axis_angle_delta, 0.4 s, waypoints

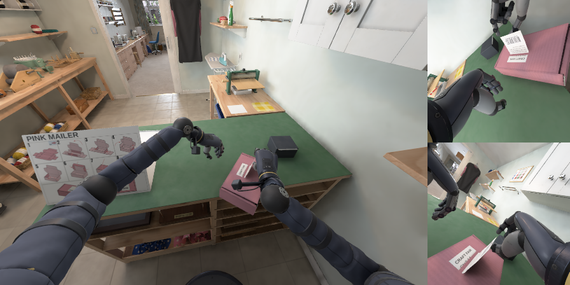R 518 -198 160, 66 -9 -74, 72 -16 67, 13, tips 15 27 124, 15 67 125, 6 44 74, -10 40 66, -21 39 60. L 586 -30 114, 7 -4 -100, -27 96 -6, 20, tips 15 -30 124, 21 -65 125, 4 -64 125, -12 -64 121, -27 -66 110. Base. Head -3 42. Camera 134 -5 605, 74 -4 -67, -5 -100 0

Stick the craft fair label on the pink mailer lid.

right position: 0.0 0.0 0.0; gripper: 1.4; thumb: 0.0 -0.1 0.0; index: 0.0 0.0 0.0; middle: 0.0 0.0 0.0; ring: 0.0 0.0 0.0; little: 0.0 0.0 -0.1
left position: -3.7 -5.1 0.2; rotation: -0.98 -0.14 0.11 16.9; gripper: 1.0; thumb: 0.0 -0.5 0.0; index: 0.0 0.6 0.0; middle: 0.0 0.7 0.0; ring: 0.0 0.6 0.0; little: 0.0 0.5 0.0
base: 0.0 0.0 0.0
